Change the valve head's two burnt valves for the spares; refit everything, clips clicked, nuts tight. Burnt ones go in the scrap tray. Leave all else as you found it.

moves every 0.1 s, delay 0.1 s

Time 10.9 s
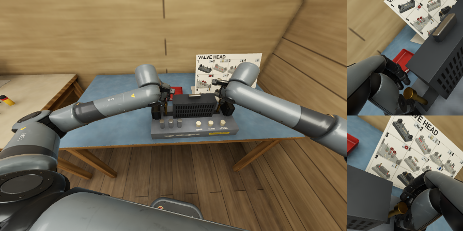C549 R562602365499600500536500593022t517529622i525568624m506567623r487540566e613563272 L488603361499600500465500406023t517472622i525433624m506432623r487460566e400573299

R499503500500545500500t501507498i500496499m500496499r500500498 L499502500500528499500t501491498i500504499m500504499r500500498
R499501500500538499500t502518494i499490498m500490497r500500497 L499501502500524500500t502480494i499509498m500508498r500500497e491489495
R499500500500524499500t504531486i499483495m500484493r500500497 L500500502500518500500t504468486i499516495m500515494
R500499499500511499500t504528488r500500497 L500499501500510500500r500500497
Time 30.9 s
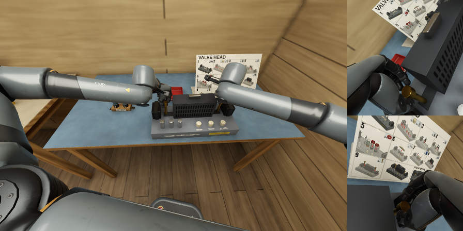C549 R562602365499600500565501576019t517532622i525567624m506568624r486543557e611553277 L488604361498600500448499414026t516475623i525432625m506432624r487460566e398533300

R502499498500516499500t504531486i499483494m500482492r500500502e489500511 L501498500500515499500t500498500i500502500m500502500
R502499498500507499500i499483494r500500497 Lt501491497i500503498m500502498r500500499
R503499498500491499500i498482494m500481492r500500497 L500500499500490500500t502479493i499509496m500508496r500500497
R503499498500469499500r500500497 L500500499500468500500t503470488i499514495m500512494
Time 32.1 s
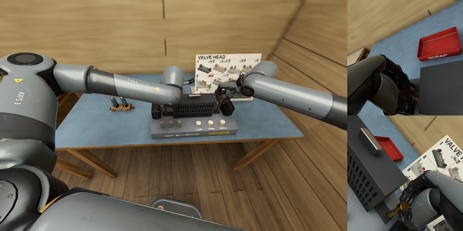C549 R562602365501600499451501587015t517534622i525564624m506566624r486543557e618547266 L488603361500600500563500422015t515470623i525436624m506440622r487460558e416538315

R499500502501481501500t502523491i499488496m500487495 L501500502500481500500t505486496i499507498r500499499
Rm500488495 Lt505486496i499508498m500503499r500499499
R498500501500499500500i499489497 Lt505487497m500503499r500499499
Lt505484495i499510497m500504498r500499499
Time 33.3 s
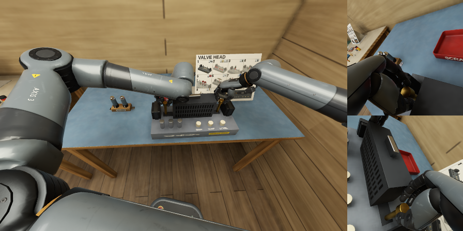C549 R562602365500600500430500571022t516528623i525566624m506568624r486543557e616548269 L488603361499600500581500441022t516474623i525433624m506436623r486458556e426537318

R499500499500545500500i500499500m500499500 L499499499500545500500t500501500m500499500
R499499499501548500500t500502500 L499500500500548500500
R499500500501551499500t500501500 L499500500500550500500
R500501501501554499500e486531520 L499500500500554499500m500499500r500501503
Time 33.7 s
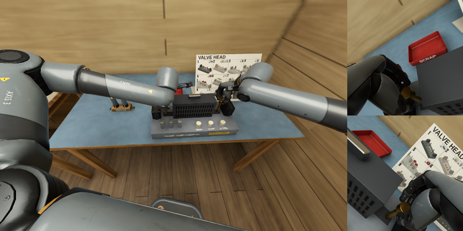C549 R562602365499600499489501599021t516530622i525566624m506568625r486543557e618547266 L488603361499600499527500404024t516475623i525432624m506435623r486458556e412535312

R500500501501556500500m500499499 L499500500500556499500
R501500499501556500500e474513532 L499500500501555499500t501500500m500499501r500501504
R501499499500548499500t501501501i500501500m500500501r500497510 L500500500501546499500t501495500i500504500m500502501r500501508
R501499499500532498500t501508499i500495499m500495499r500497509e480498522 L500498501501531499500m500502501
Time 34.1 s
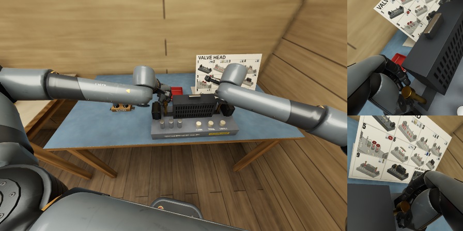C549 R562602365499600500563501577021t516530622i525567624m506568624r486543557e611556276 L488604361499600500450500413025t516474623i525433624m506434624r487459560e398534300

R501499499500517499500t503522493i499488497m500488496r500499504 L501498501500516499500t501500500i500499500m500499501e499494497
Rt504532485i498481494m500482492r500500497 L501499500500506500500t501491498i500503499m500502499
R501499498500492499500r500500497 L501499499500492500500t502477492i499510497m500509496r500500497
R501499499500471499500t504531485i498480493m500483492r500500497 L500500498499471500500t504464485i499516494m500515493
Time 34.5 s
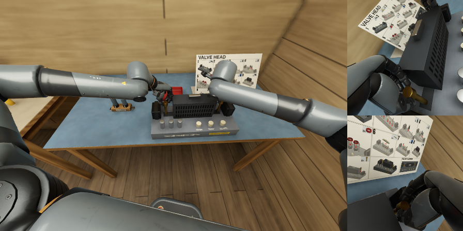C549 R562602365500600500576500565015t517534622i525566624m506566624r487540562e606555281 L488603361499600500436500423017t517471623i525436624m506439623r487459566e397532298

R502499499499455500500t504530486i498481493m500483493r500500497 L501499499499454499500t505465484i499516494r500500497
R502499499499446500500t504528487i499482494m500484493 L502499501500446499500t506466485i498519493m500512495r500500497
R501500500500444500500t503525489i499484495m500486494r500501498 L502499501501444500500t506468486i499518494
R501500500500446500500t503522491i499485496m500487495r500501498e516489477 L502499501500446500500t506470488i499516495m500510496r500500497
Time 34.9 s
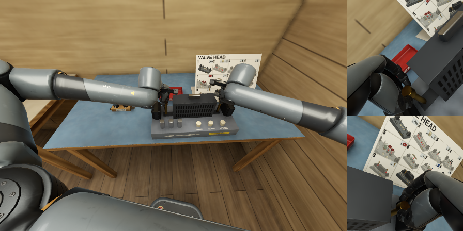C549 R562602365500600499523501597015t517534622i525566624m506566624r487540559e614553273 L488603361500600499494499400015t515469623i525436624m506440622r487459562e401535303

R500500501500449500500t503520492i499487496m500489496e510482485 L502500501500449499500t506475491i499512496m500508497r500500497
R500500501500452500500t503518493i499488496r500501499 L501500502500452499500t506480493i499509497m500505498e540505523
R500500501500455501500t503517494i499489497m500491497 L501500502500454500500t506484496i499507498m500503499r500499498
R499500501500461501500t502511497i500494498m500494498 L501500502500460500500t503490498i500504499m500502500e534502515
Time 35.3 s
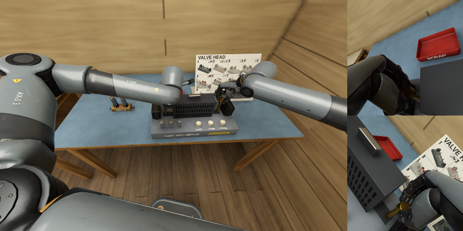C549 R562602365501600499452501588016t516533622i525565624m506565624r487542557e618548266 L488603361500600500562500421015t515470623i525436624m506440623r487459559e416538314

R498500501500472501500t500502500i500499500m500499500r500499500 L501500502500472500500t500498500i500501500m500501500r500500501e525496509
R497500500500483500500t499500500i500501500m500501500 L501500502500483500500t500500499i500499500m500499500e515491504
R498500500500492500500t500500499i500502500m500502500 L501500501500492500500t500501500i500499500
R499501501499505500500t500500499i500503500m500503500 L500500501500504500500t501501500i500498500m500498500
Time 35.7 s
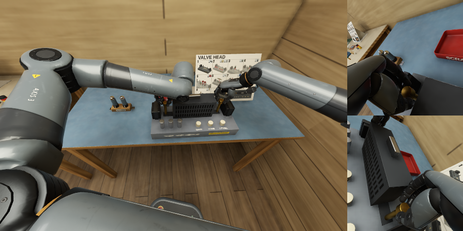C549 R562602365500600500424500565020t516529623i525565624m506566624r487541557e617548269 L488603361500600500586500448019t513472623i525435624m506438623r487459559e426537318

R501501501499524499500t501500499i500503500m500503500 L500500501500522500500t501502500i500498500m500498500
R500500500500537499500i500501500m500501500 L499500501501537500500t501503500i500497500m500497500
R499499499501543500500t500501500m500499500e506503491 L499500500501543500500t500502499i500499500m500498499
R499499499501545500500 L499500499500544500500i500501500
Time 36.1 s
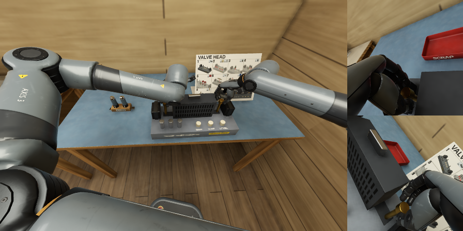C549 R562602365500600499461501592023t516528622i525568624m506568624r487541557e618548266 L488603361500600500554500416025t514475623i525432624m506435623r487459559e416535314

R500500500501547500500t500501500 L500500500500546500500t500501500i500501500r500500501
R500500500501551500500t500499500r500500501 L499500500500551500500t501500501m500499501r500501504
R499501500501555500500 L499500500500554500500t502500501i500499500m500498502r500501505e463496471
R499500500501556499500r500500501 L498500500501555499500r500500505
